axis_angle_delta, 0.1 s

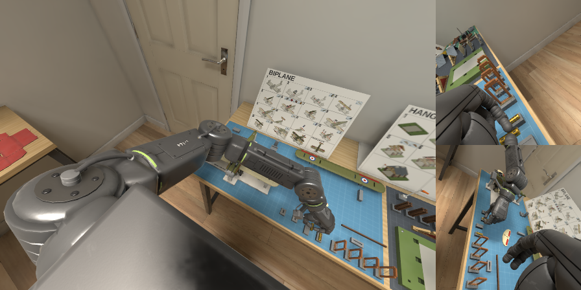R 301 -450 1045, 0 0 -100, 50 87 0, 50, tips 13 8 104, 20 70 105, 5 70 105, -8 34 55, -18 33 50. L 365 -178 851, -15 0 -99, -1 100 0, 0, tips 14 -30 90, 15 -46 92, 5 -38 54, -9 -35 48, -18 -34 44. Base. Head 32 53. Camera 116 36 1436, 52 32 -79, 52 -85 0

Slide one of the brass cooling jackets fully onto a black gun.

right position: 0.0 0.0 0.0; gripper: 5.0; thumb: 0.0 0.0 0.0; index: 0.0 0.0 0.0; middle: 0.0 0.0 0.0; ring: 0.0 0.0 -0.1; little: 0.0 0.0 0.0
left position: 0.0 0.2 0.2; gripper: 0.0; thumb: 0.1 -0.5 -0.2; index: 0.1 0.5 -0.3; middle: 0.0 0.0 0.0; ring: 0.0 0.0 0.0; little: 0.0 0.0 0.0
base: 0.0 0.0 0.0
